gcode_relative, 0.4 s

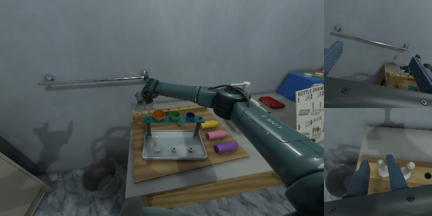R 710 -31 145, 68 19 -71, 30 -96 2, 28. L 322 314 525, 98 -11 -17, -10 -99 7, 110. Base. Head -12 36. Camera 115 -18 513, 79 -17 -59, -21 -98 0

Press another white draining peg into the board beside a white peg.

T1 G91 G1 X16.5 Y2.9 Z-43.2 A0.6 B0.5 C0.0 S28.5
